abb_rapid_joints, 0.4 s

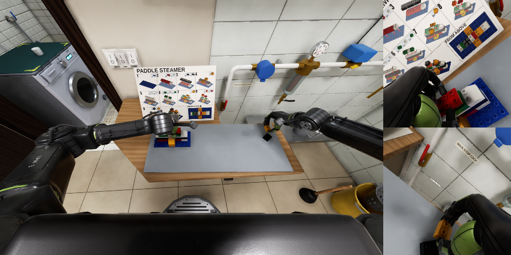R joints 64 77 -86 100 60 -35 33, 486 -404 68, 1 1 -100, 100 9 1, 26, tips 15 27 124, 23 68 125, 7 68 124, -10 43 56, -22 42 51. L joints 60 34 -81 117 27 -87 79, 453 79 87, 1 1 -100, -100 2 -1, 16, tips 18 -25 107, 17 -66 108, 6 -45 63, -10 -43 56, -22 -42 51. Torso joints 429. Base. Head 0 54. Camera 96 -2 609, 59 0 -81, 0 -100 0
T_ROB_R: MoveAbsJ [63.8,76.8,-86.2,99.7,59.7,-35.3,32.6], vmax, fine, tool0;
T_ROB_R: g_MoveTo 25.6;
T_ROB_R: Set_thumb [15.1,27.2,123.7];
T_ROB_R: Set_index [23.1,67.9,125.0];
T_ROB_R: Set_middle [7.2,67.8,124.3];
T_ROB_R: Set_ring [-9.9,42.8,56.1];
T_ROB_R: Set_little [-22.0,41.6,50.8];
T_ROB_L: MoveAbsJ [59.8,34.0,-81.0,117.1,27.0,-86.8,78.9], vmax, fine, tool0;
T_ROB_L: g_MoveTo 15.8;
T_ROB_L: Set_thumb [18.2,-24.8,107.4];
T_ROB_L: Set_index [17.2,-66.4,108.4];
T_ROB_L: Set_middle [6.1,-44.8,62.9];
T_ROB_L: Set_ring [-10.1,-43.1,55.8];
T_ROB_L: Set_little [-22.1,-41.7,50.8];
Set_torso [429.2];
Set_base [0.0,0.0,0.0];
Set_head [0.0,53.9];

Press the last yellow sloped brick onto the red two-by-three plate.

T_ROB_R: g_MoveTo 10.9;
T_ROB_R: Set_thumb [18.2,56.8,112.3];
T_ROB_R: Set_index [21.3,52.4,120.5];
T_ROB_R: Set_middle [6.1,52.6,118.4];
T_ROB_R: Set_ring [-10.0,42.2,56.3];
T_ROB_R: Set_little [-21.7,41.6,50.7];
T_ROB_L: MoveAbsJ [58.9,34.0,-81.5,116.5,25.9,-86.0,79.1], vmax, fine, tool0;
T_ROB_L: g_MoveTo 0.8;
T_ROB_L: Set_thumb [19.2,-43.7,98.3];
T_ROB_L: Set_index [20.9,-48.0,99.0];
T_ROB_L: Set_middle [6.1,-44.9,62.9];
T_ROB_L: Set_ring [-10.2,-43.4,55.7];
T_ROB_L: Set_little [-21.7,-41.8,50.7];
